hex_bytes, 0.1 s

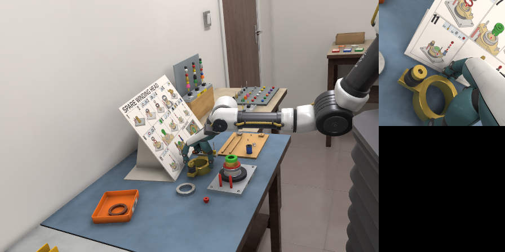R -35 540 1002, -1 100 0, -90 -1 43, 72, tips 15 5 125, 24 91 126, 6 91 125, -10 42 56, -22 42 51. Base. Camera 567, -5 37 93, 99 13 0

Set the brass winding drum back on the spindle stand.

8007FF7AB80080080068B800800800800800800800800800800800800800800800800800800
